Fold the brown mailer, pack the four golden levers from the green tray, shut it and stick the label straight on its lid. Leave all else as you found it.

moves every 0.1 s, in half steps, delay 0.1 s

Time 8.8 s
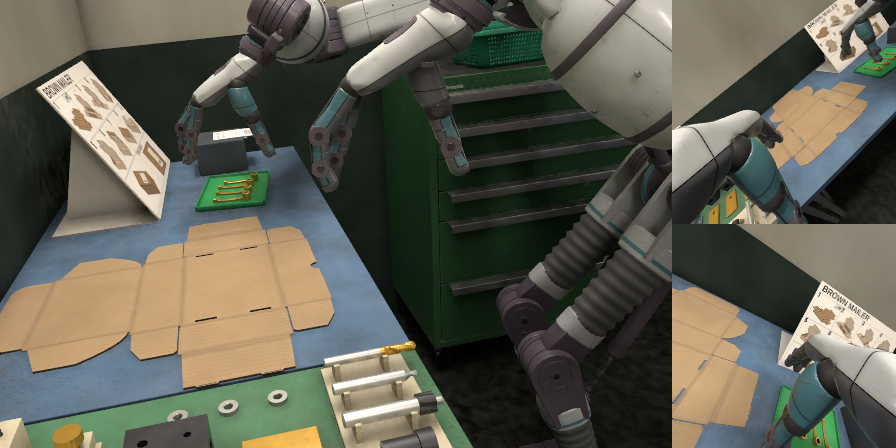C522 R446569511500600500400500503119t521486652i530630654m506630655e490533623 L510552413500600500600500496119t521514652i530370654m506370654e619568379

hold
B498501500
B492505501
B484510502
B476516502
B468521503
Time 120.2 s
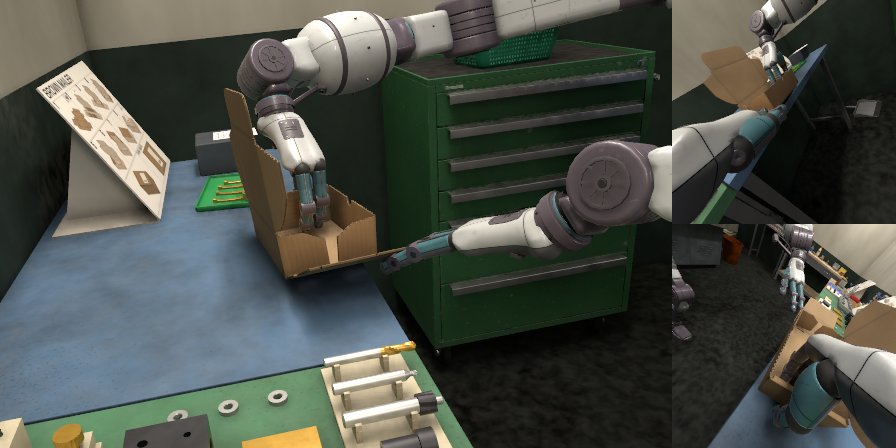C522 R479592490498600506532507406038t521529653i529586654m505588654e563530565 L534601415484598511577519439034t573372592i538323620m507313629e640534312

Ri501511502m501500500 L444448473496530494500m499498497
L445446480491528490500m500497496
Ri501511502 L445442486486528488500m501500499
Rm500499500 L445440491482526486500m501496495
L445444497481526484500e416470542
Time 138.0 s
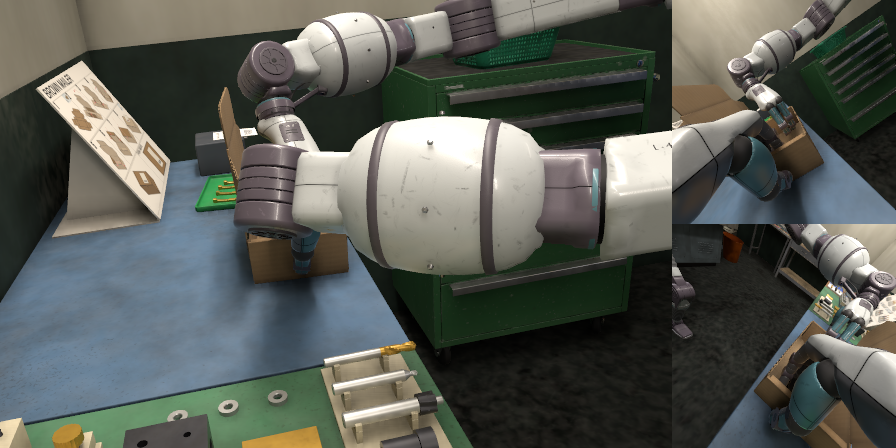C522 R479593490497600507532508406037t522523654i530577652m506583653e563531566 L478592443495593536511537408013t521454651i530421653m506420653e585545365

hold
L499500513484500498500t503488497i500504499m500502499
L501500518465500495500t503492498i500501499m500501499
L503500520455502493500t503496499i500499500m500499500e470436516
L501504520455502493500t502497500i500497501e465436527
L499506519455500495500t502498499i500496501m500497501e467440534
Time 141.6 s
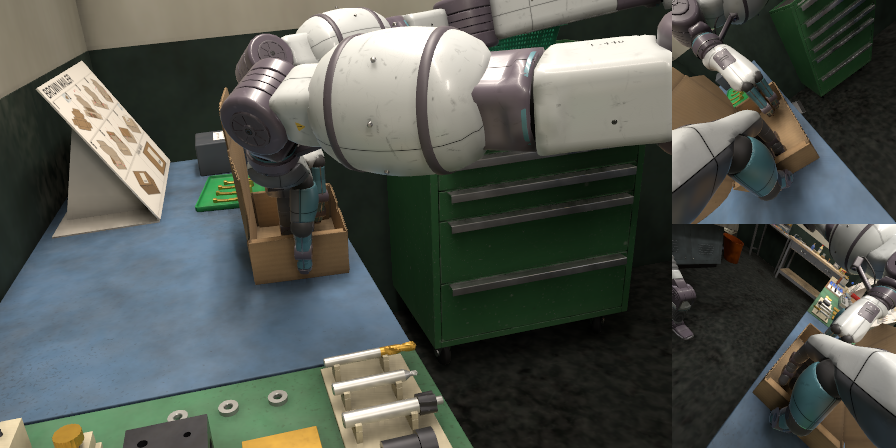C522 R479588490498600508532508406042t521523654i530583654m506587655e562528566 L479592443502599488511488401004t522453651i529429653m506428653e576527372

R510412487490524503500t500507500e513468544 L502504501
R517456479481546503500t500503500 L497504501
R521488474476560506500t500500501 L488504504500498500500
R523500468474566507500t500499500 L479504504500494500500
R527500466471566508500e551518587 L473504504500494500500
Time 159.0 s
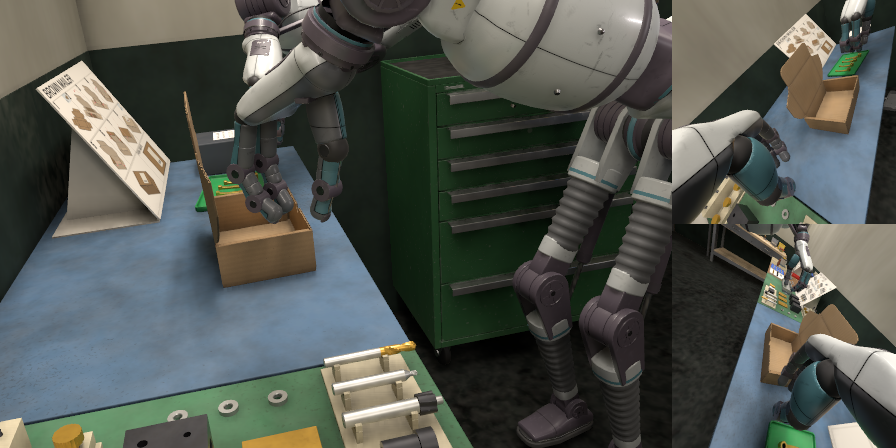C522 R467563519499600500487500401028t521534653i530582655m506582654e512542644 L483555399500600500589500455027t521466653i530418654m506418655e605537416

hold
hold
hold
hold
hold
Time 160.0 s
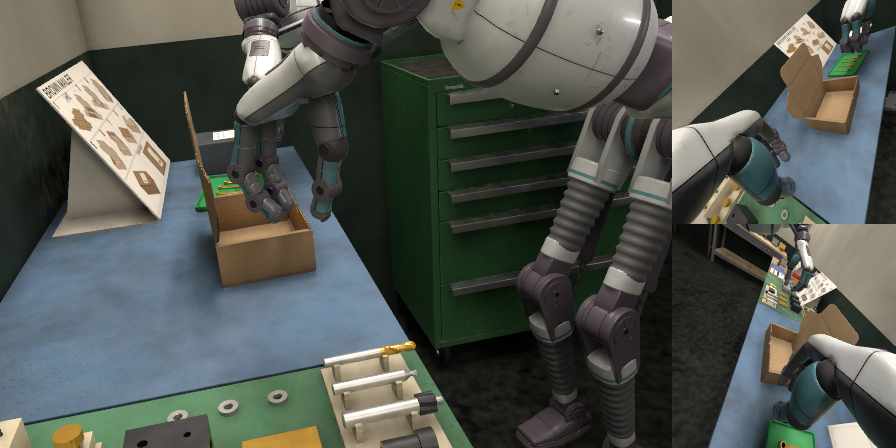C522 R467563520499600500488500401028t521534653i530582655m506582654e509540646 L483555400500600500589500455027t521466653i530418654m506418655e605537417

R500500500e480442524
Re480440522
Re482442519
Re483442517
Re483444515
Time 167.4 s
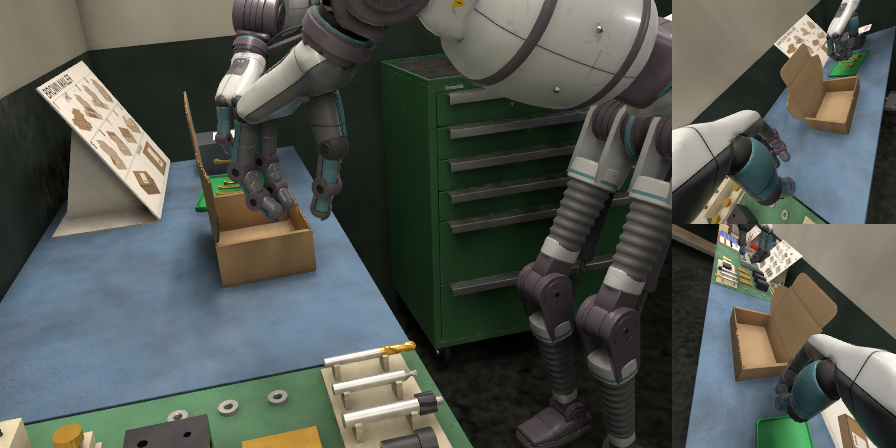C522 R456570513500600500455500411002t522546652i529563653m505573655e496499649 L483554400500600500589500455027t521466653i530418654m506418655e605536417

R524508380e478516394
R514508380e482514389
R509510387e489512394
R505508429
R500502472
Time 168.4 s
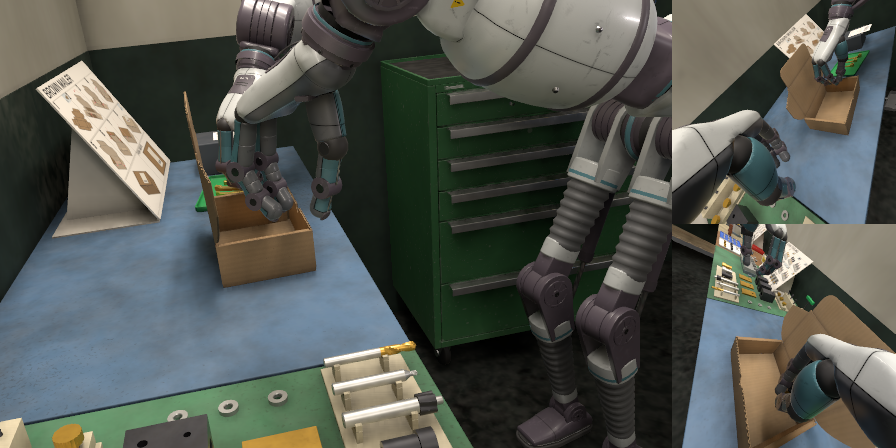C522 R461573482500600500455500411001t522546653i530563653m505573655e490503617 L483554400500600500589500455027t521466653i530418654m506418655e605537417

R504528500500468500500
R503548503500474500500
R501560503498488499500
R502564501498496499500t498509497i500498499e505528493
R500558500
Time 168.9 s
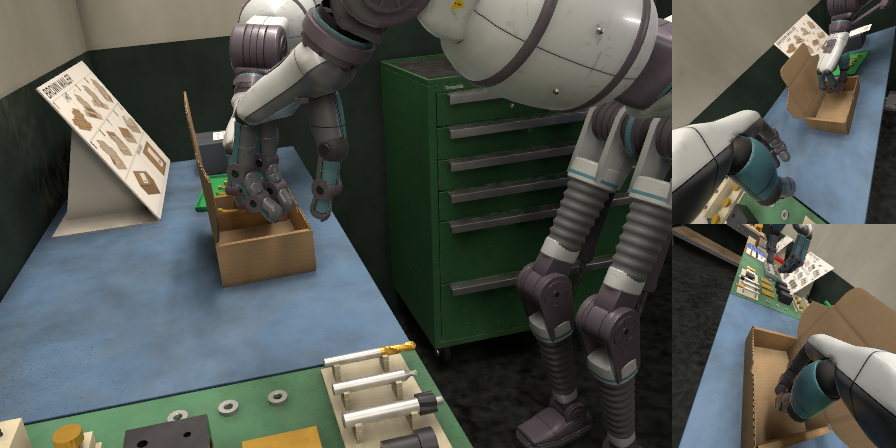C522 R462583482500600500471500404001t522546653i530563653m505573655e491507617 L483555400500600500589500455027t521466653i530418654m506418655e605537417

R501546498
R500536500
R500518500
hold
hold
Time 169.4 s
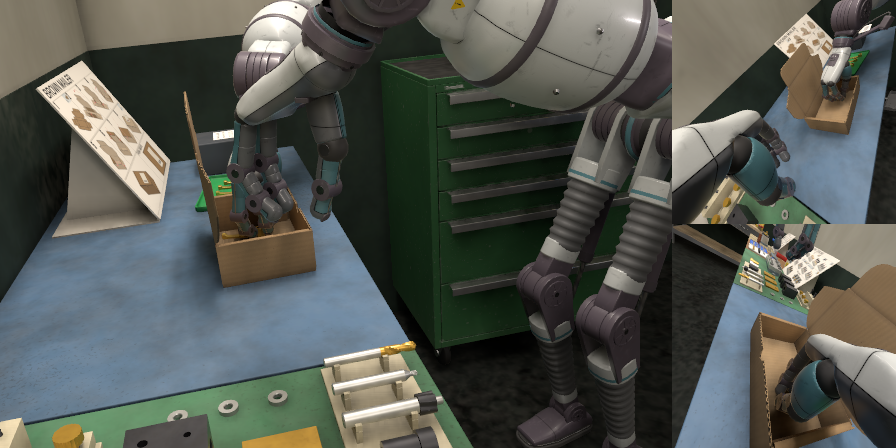C522 R462593482500600500471500404001t522546653i530563653m505573655e492512615 L483555400500600500589500455027t521466653i530418654m506418655e605537417

hold
Rt498506498i500499499m501494497
Rt499502499m500498499
Rt500499500i500501500m500501500
hold
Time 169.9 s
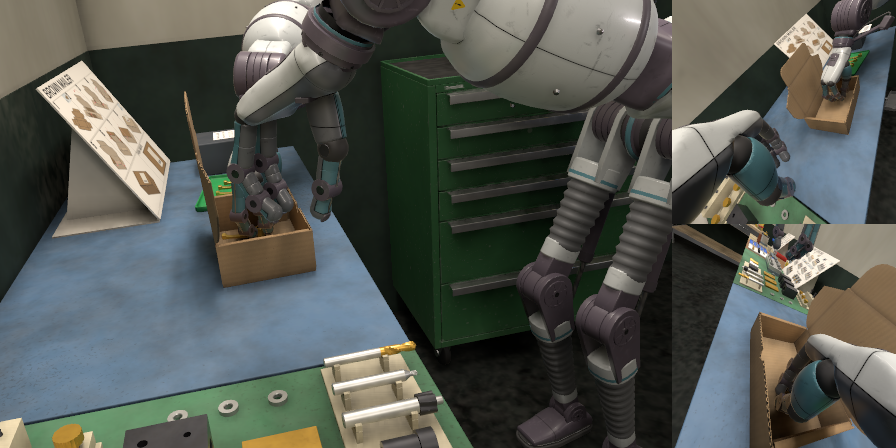C522 R462593482500600500471500404002t522545653i530563653m505573655e492513616 L483555400500600500589500455027t521466653i530418654m506418655e605537417

Rt500499500m500501500
Rt500499500i500502500m500501500
Rt500497500i500504501m500503500
Rt500493500i500511501m500507499
Rt500490500i500516501m501509499
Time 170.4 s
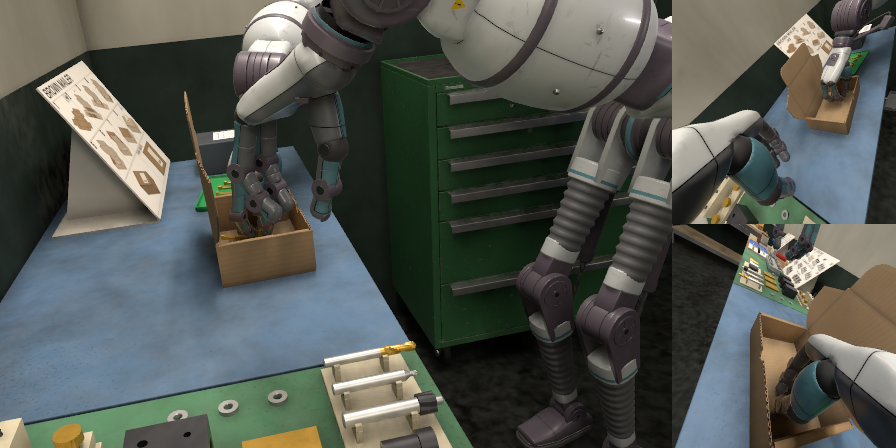C522 R462593482500600500471500404008t522543653i530566654m505576655e492512616 L483555400500600500589500455027t521466653i530418654m506418655e605537417

Rm501505500
Rt499496500
hold
Ri500501500m500499500
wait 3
R500496500
R500478500
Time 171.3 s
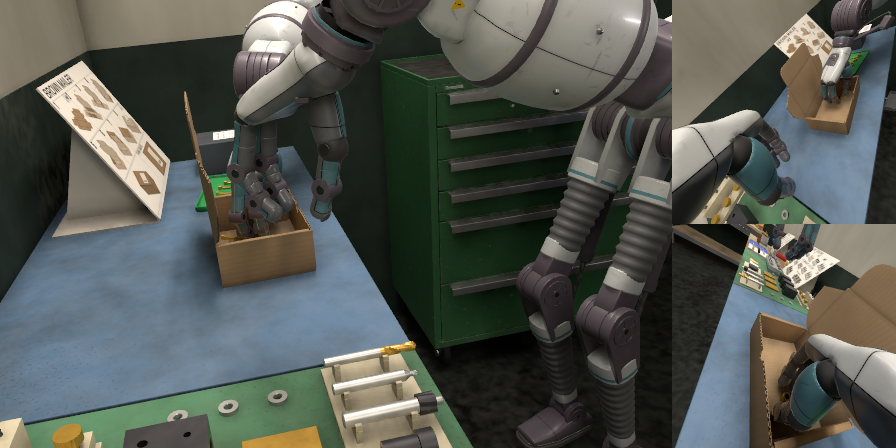C522 R462593482500600500471500404027t521534653i530581654m506582655e492512616 L483555400500600500589500455027t521466653i530418654m506418655e605537417

R500454500
R500422500e491456507
R500406504e490446513
R497414535500504500500
R495444571501508498500
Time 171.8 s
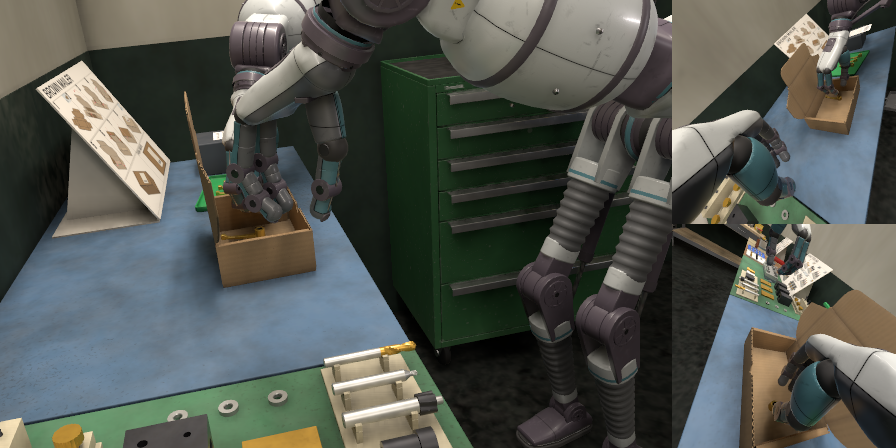C522 R462578482499600499471499404027t521534653i530581654m506582655e490505618 L483554400500600500589500455027t521466653i530418654m506418655e605536417

R490474600501510498500
R486488609500510500500e514484598
R479500612501510498500e519486598
R471500609501508498500e524490591
R464502606501508498500e526492586
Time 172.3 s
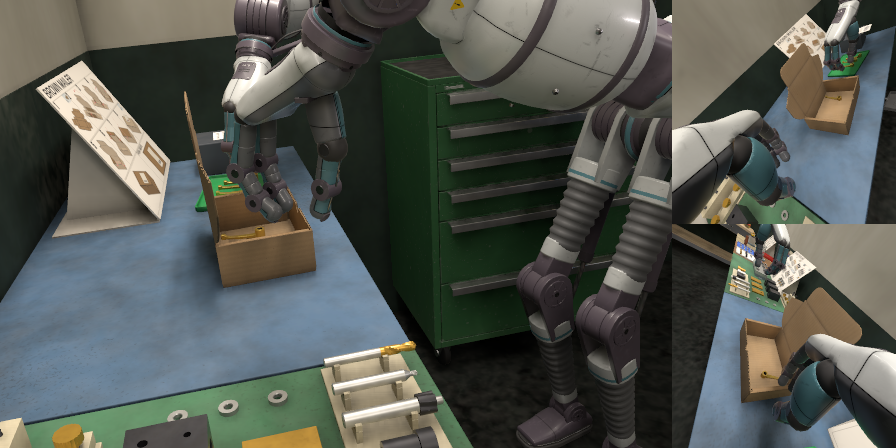C522 R459570506499600499463499407027t521534653i530581654m506582655e493499641 L483555400500600500589500455027t521466653i530418654m506418655e605537417

R460502605502508501500e528490580
R460508605503508499500e528492574
R459512602501508498500e531494568
R467540582e526508549
R478564554500502500500e517520526
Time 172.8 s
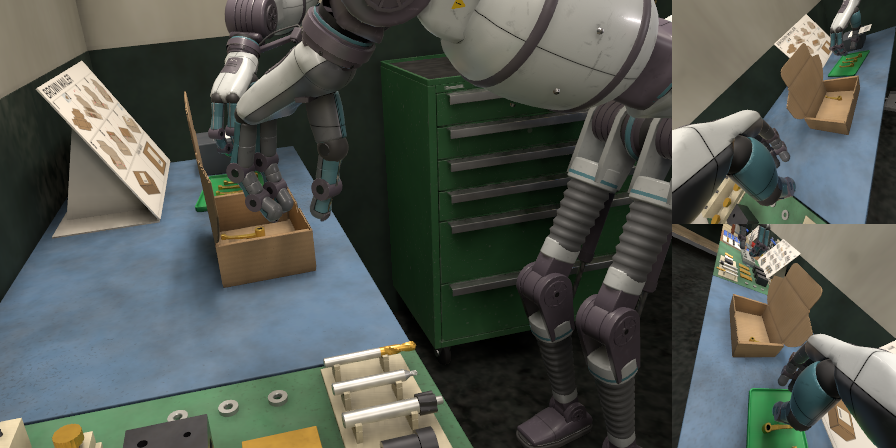C522 R449572534500600500457500410027t521534653i530581654m506582655e501498662 L483554400500600500589500455027t521466653i530418654m506418655e605537417

R491552527502502501500e507516509
R494520509
hold
hold
hold
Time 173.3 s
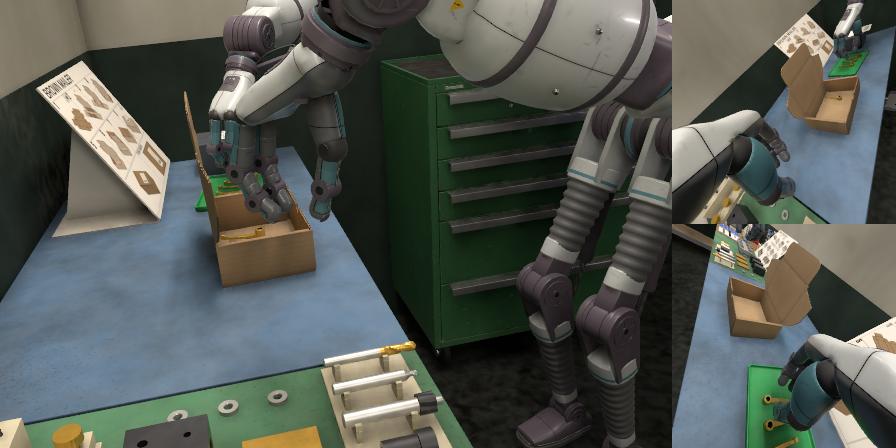C522 R446581541499600500455500411027t521534653i530581654m506582655e503500666 L483555400500600500589500455027t521466653i530418654m506418655e605536417

hold
R509524493
R518546488
R517550490
R506536496
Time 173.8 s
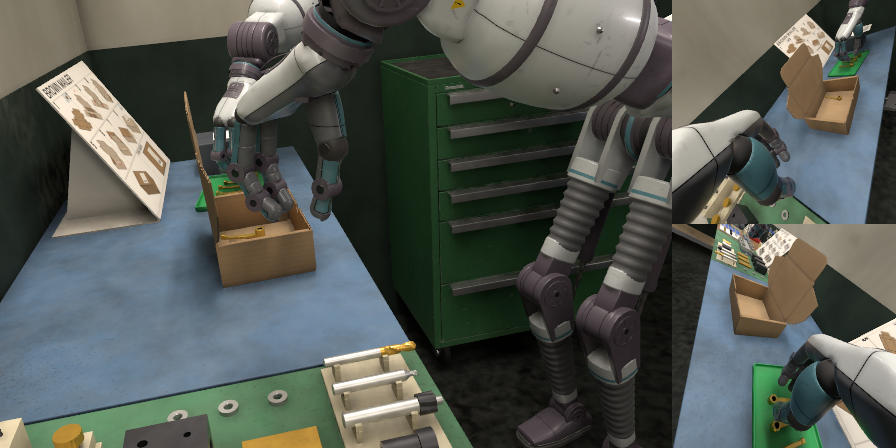C522 R448585540500600500455500411027t521534653i530581654m506582655e503502664 L483555400500600500589500455027t521466653i530418654m506418655e605537417

R502530501
R502528501
R500518500
hold
hold
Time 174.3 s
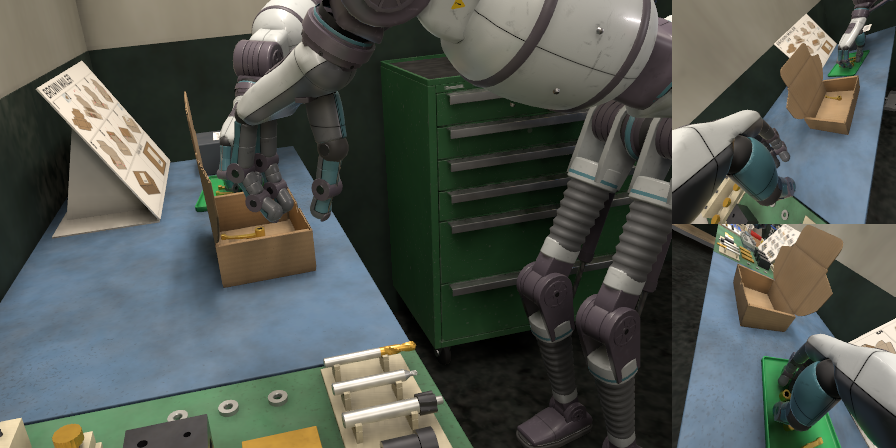C522 R449593540500600500455500411027t521534653i530581654m506582655e503506663 L483555400500600500589500455027t521466653i530418654m506418655e605537417

hold
Rt500501500m500498500
Rt500504500i500496500m500495500
Rm500495500
Rm500495500
Rt500503500i500496500m500495500
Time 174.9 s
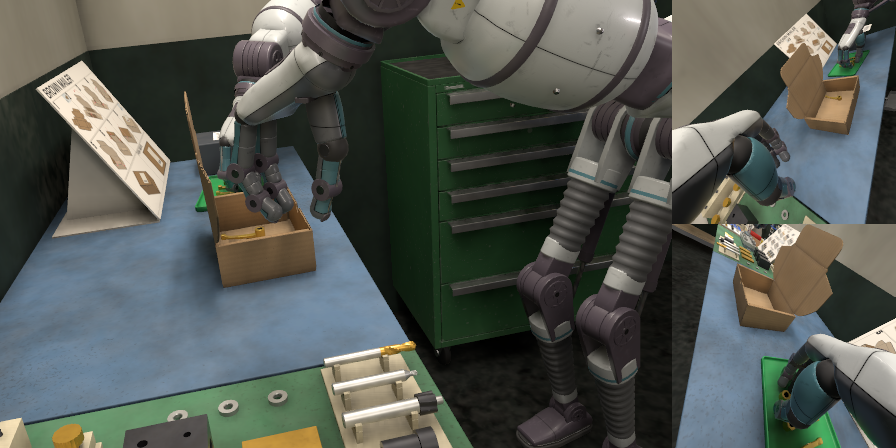C522 R449593540499600500455500411020t521538653i530578654m506578655e503506663 L483555400500600500589500455027t521466653i530418654m506418655e605536417

Rm500495500
Rt500503501i500496501m500495500
Rt500503500i500496500m500499499
Rt500501500i500495500m500501500
Rt500499500i500494500
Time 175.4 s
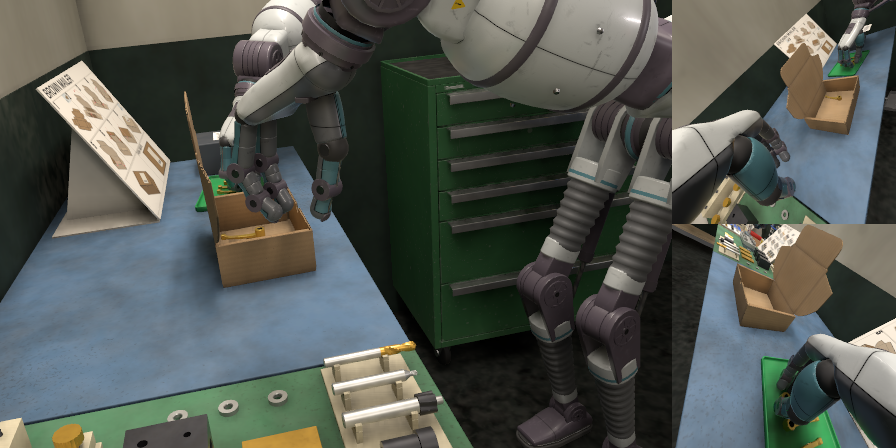C522 R449593540499600500455500411012t521541653i530573655m506572654e503506663 L483555400500600500589500455027t521466653i530418654m506418655e605536417

Ri500495500
Ri500494500
Rt500504499i500498499m500498499
Rt501509498i500496498m500496499
Rt500502500i500498500m500498500
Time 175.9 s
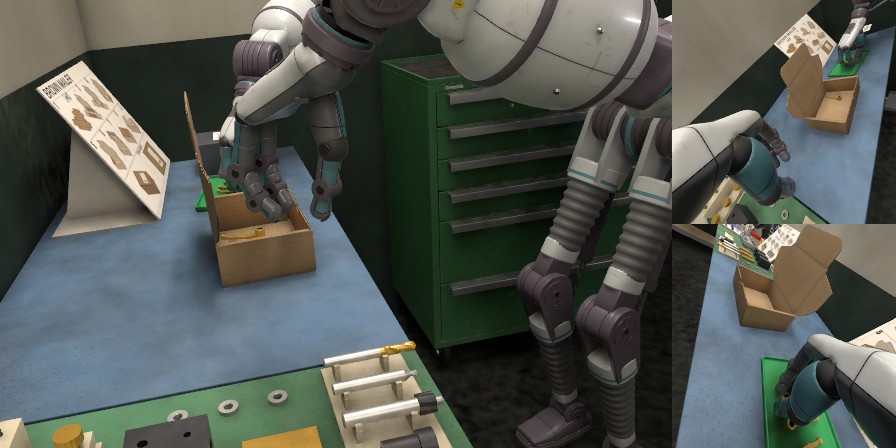C522 R449593540499600500455500411008t521541653i530566654m506573654e503506663 L483555400500600500589500455027t521466653i530418654m506418655e605536417

Rt500501500i500499500
Rt500504499i500497499m500498499
Rt500510497i500495497m501497498
Rt500511497i500495498
Rt500511497i499495499m501495498
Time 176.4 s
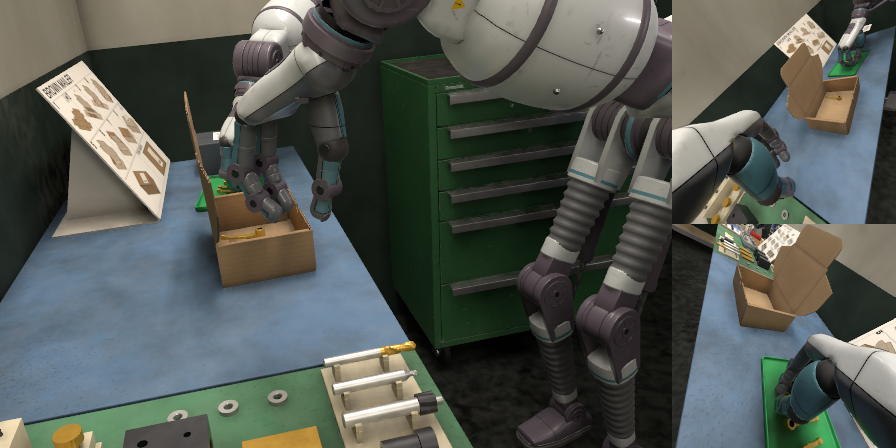C522 R449593540499600500455500411003t522544653i530563653m506572654e503506663 L483555400500600500589500455027t521466653i530418654m506418655e605536417

Rt500509497
Rm500494498
Rt500506498i500498499m500495498
R500496500
R500474500
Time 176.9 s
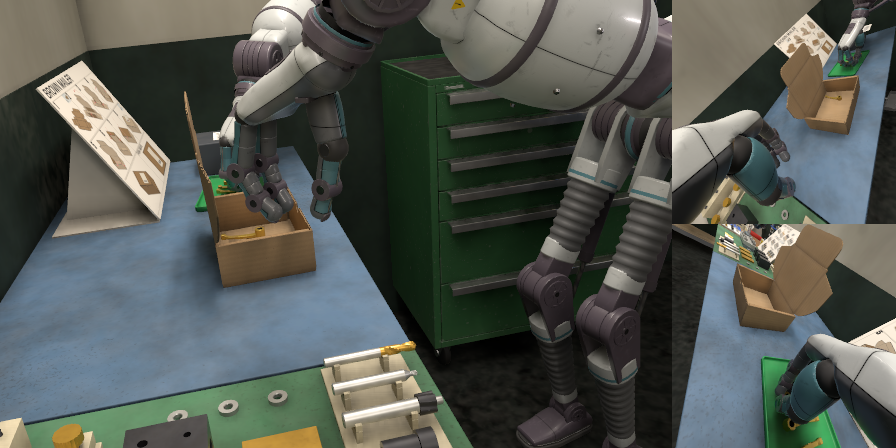C522 R449593539499600500455500411003t521544652i529562654m506572654e503506663 L483555400500600500589500455027t521466653i530418654m506418655e605536417

R500444500e498472510
R501408496e497456512
R505392487t501507498m500495498e495454507
R516414448t501508498i500498499e484472476
R530456409t501509498i500497499m500494498e468492440
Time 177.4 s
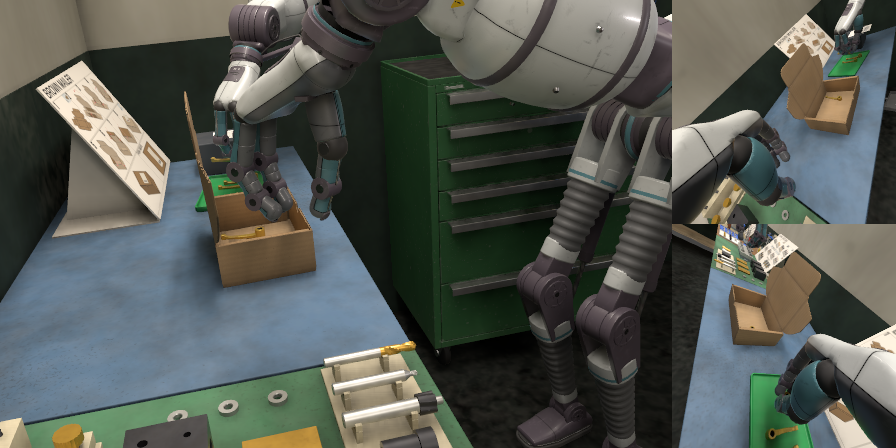C522 R449573538499600500455499411003t522544653i530562653m506572654e503499665 L483554400500600500589500455027t521466653i530418654m506418655e605536417

R539486382i500496499e463506416
R539496376t500509497e465510406
R537498375t500510497i500495498m501493497e468512399
R534502378e472514394
R524506376e476516389
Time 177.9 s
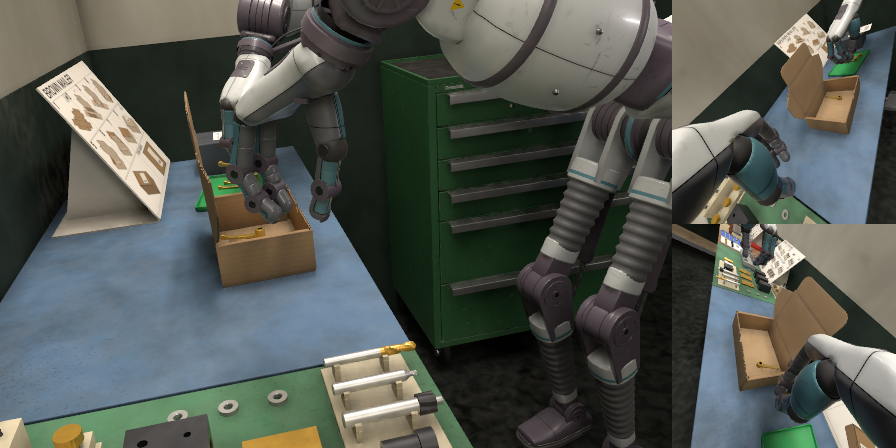C522 R459570507500600501455501411001t522545653i530561653m505572655e494499644 L483555400500600500589500455027t521466653i530418654m506418655e605536417

R517508373e482514385
R513512372e488514381
R511510382e495514390
R508506426e500510431
R504502474497500501500e501504477
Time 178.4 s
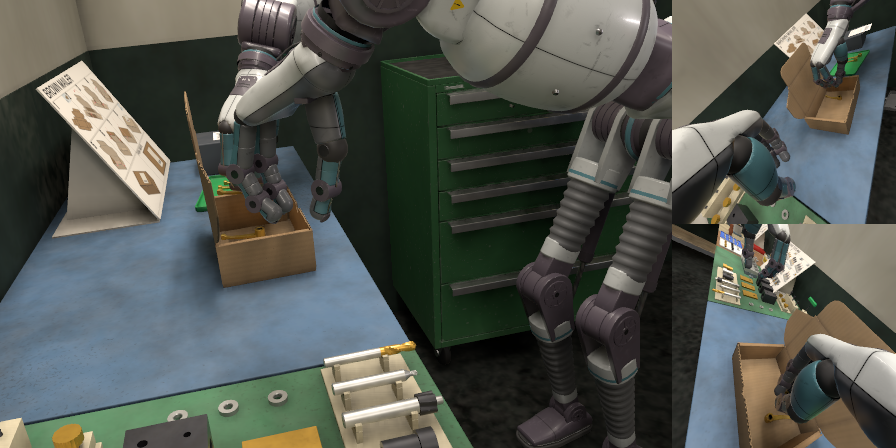C522 R463573475500600501455501411001t522545653i530561653m505572655e490503614 L483555399500600500589500455027t521466653i530418654m506418655e605537417

hold
hold
hold
Rt499509498m501492497
hold
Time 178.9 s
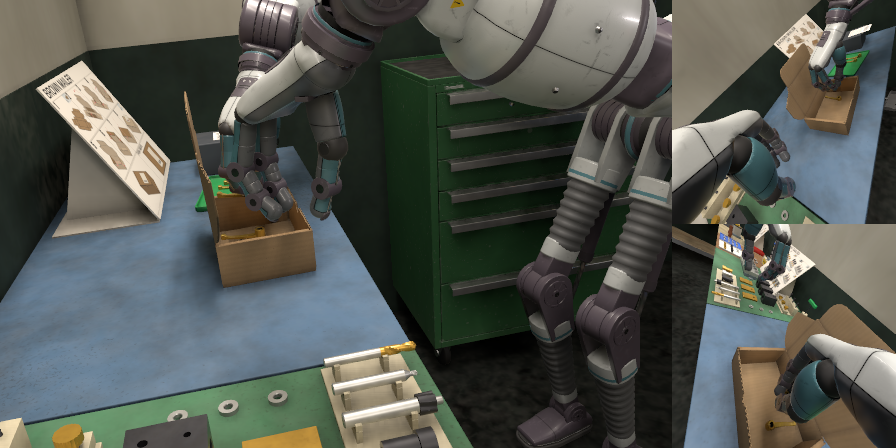C522 R463573474500600500455500411001t522545653i530561653m505572655e490503611 L483554400500600500589500455027t521466653i530418654m506418655e605537417

hold
R500500500
hold
hold
hold
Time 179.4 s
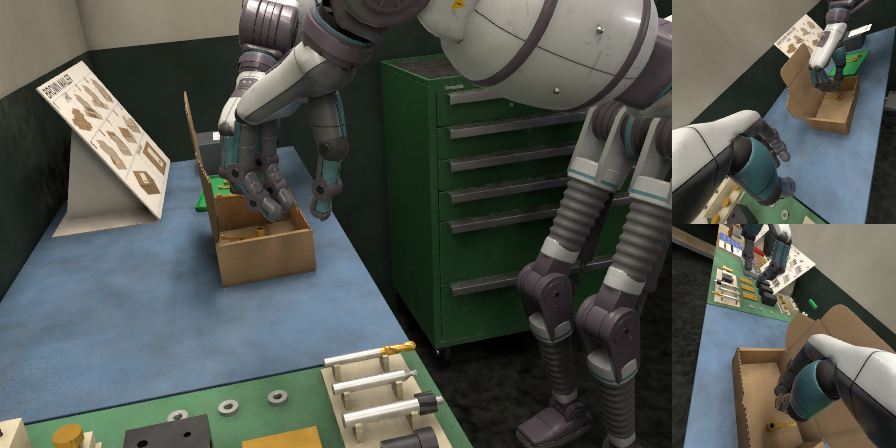C522 R463573474500600500455500411001t522545653i530561653m506572655e490503611 L483554400500600500589500455027t521466653i530418654m506418655e605537417

R501532498500490500500
R503564497500482500500
R503582497500486500500
R499572497e508532490
R500558500
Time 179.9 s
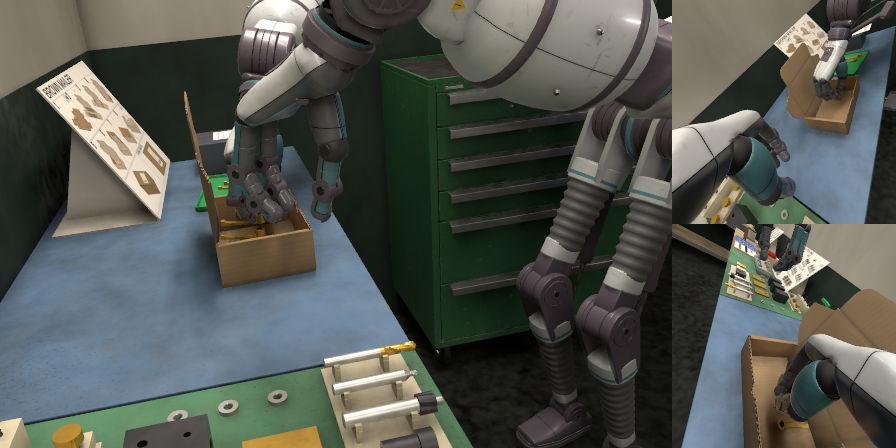C522 R463585473500600500463500407001t522545653i530561653m506572655e491509609 L483555400500600500589500455027t521466653i530418654m506418655e605537417

R502540501
R502522501
hold
hold
hold
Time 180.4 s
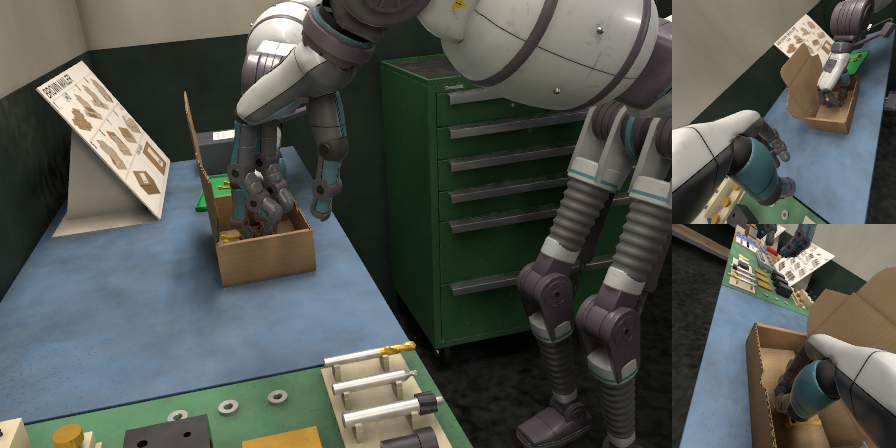C522 R463593473499600500463499407001t522545653i530560653m506572655e492513608 L483554400500600500589500455027t521466653i530418654m506418655e605536417

hold
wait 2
R501500503
hold
Rt499507497i499497499
Rt498506498i499499500m500493497
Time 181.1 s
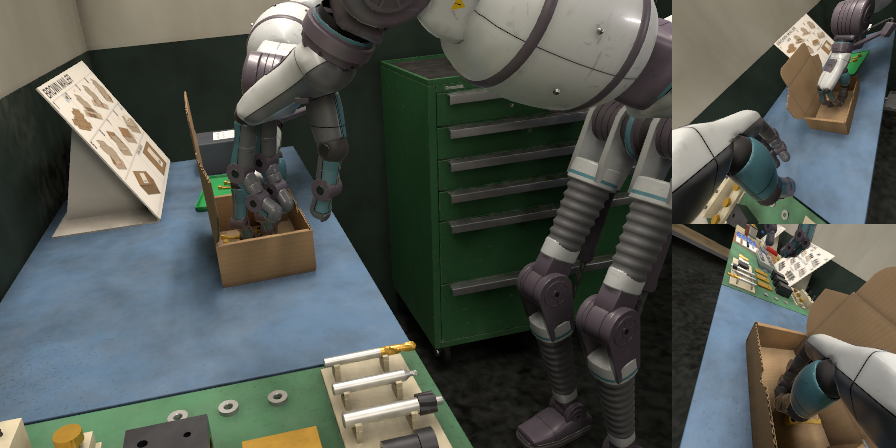C522 R464593474499600500463499407001t522545653i530560653m506572655e492513608 L483555400500600500589500455027t521466653i530418654m506418655e605536417

hold
Rt499504499m500497499
Rt501501500i501500500m501500500
Rt501500500i501501500m501501500
Rm500501500
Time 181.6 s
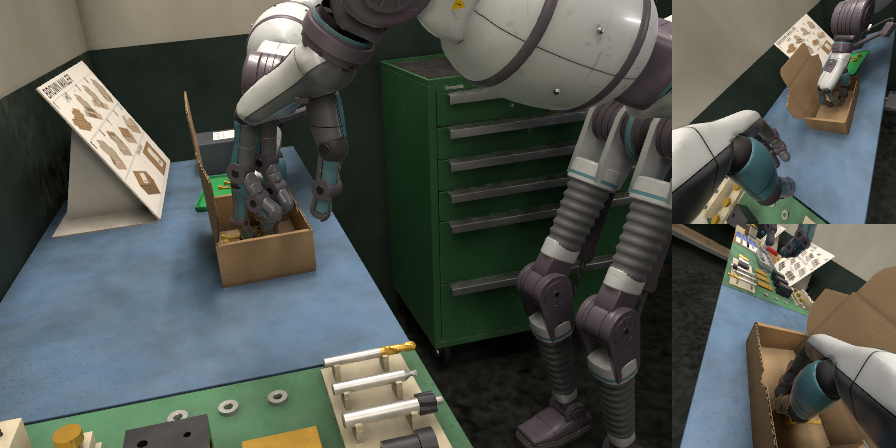C522 R464593474499600500463499407003t522543654i530560653m506573655e492513608 L483555400500600500589500455027t521466653i530418654m506418655e605536417

Rt500499500i500502500m500501500
Ri500502500m500501500
Rt500495500i500507500m500505500
Rt500493500i500514501m500508499
Rt500491500i500515501m500509499
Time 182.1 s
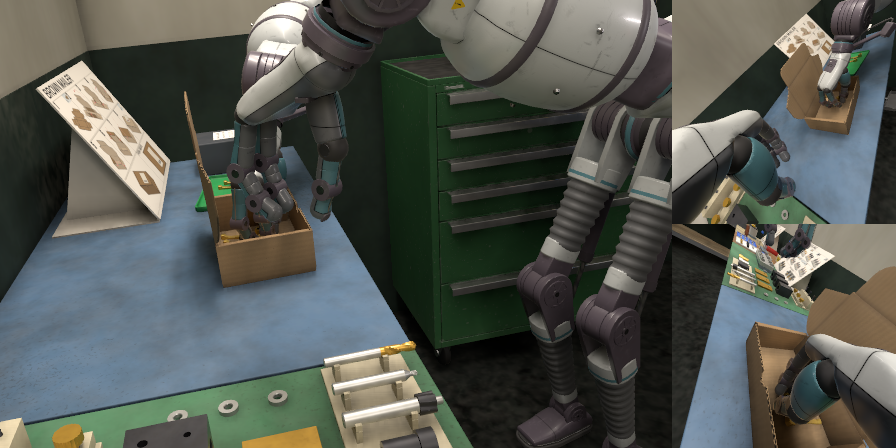C522 R464593474500600500463499407010t522540654i530564653m506576655e492513608 L483555400500600500589500455027t521466653i530418654m506418655e605536417

Rt500495499i500514501m500505499
Rt500498500m500501500
Ri500505501
hold
hold
hold
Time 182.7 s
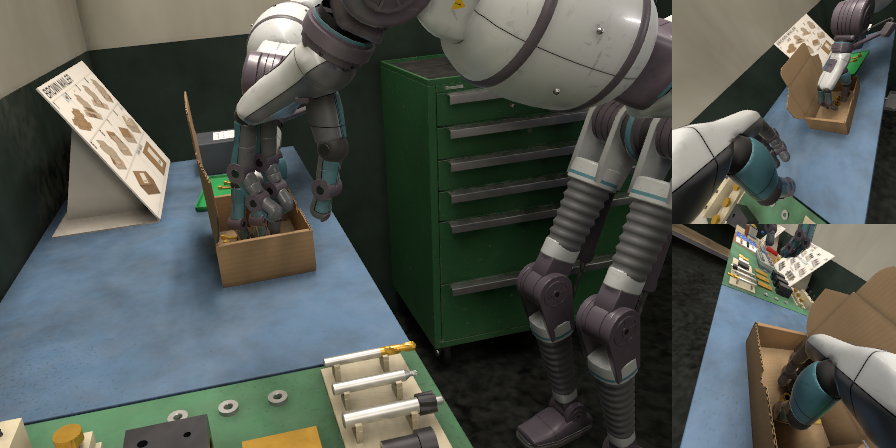C522 R464593474500600500463499407028t522534654i530582655m506582655e492513608 L483555400500600500589500455027t521466653i530418654m506418655e605536417

hold
R500486500
R500462500
R498430499
R499404502e487448510
R498406525e487444532
R491432565501502498500e493458566
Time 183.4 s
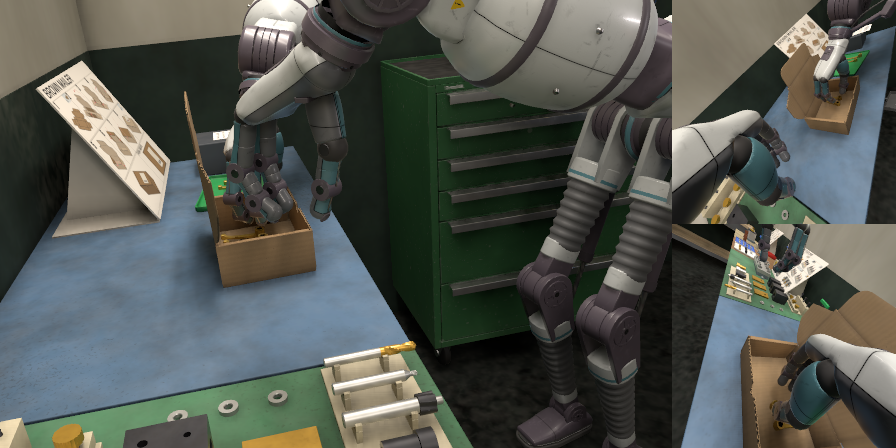C522 R464580474499600499463499407028t522534654i530582655m506582655e491507610 L483555400500600500589500455027t521466653i530418654m506418655e605537417

R487468601501504498500e502480596
R485488617501504498500e510488608
R484496621501504498500e517490608
R480502619501504498500e520492605
R474504617500504500500e524490602
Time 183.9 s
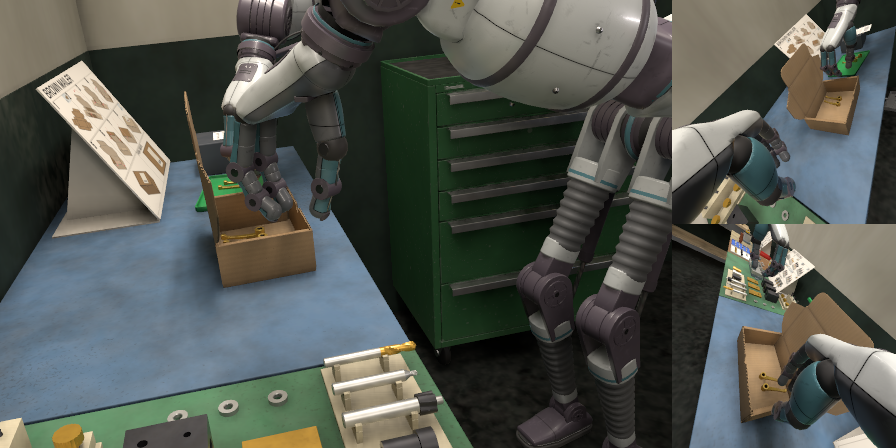C522 R461570498499600500460499408028t522534654i530582655m506582655e492500634 L483554400500600500589500455027t521466653i530418654m506418655e605536417

R469504615
R464502615501504498500
R463502614
R464504615503504499500e535486579
R465506613503504499500e537484575
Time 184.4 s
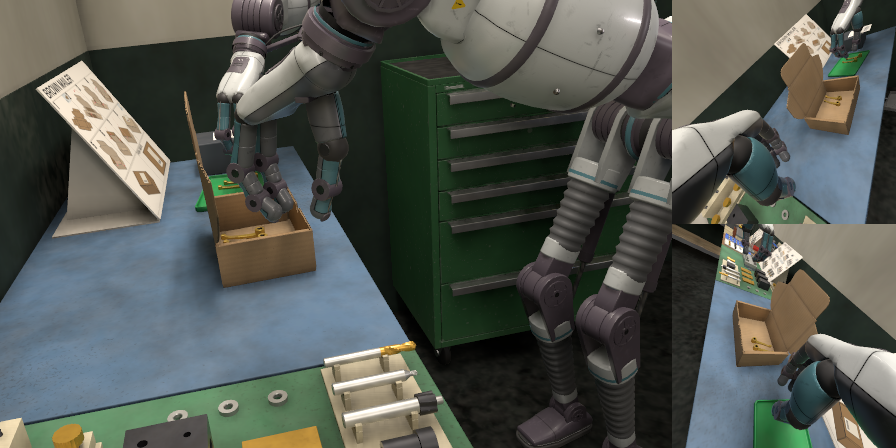C522 R453570528499600499458499409028t522534654i530582655m506582655e500499659 L483555400500600500589500455027t521466653i530418654m506418655e605537417

R469524599e532494560
R476560576501502498500e525514540
R484564545e514518519
R491532518
hold
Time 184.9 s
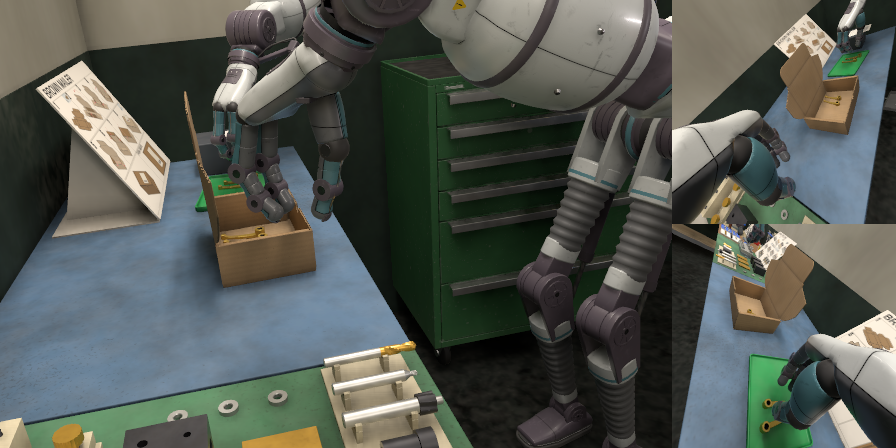C522 R446580551500600500455500410028t522534654i530582655m506582655e507499673 L483555400500600500589500455027t521466653i530418654m506418655e605537417

hold
hold
R500500500
R501506498
R506526490
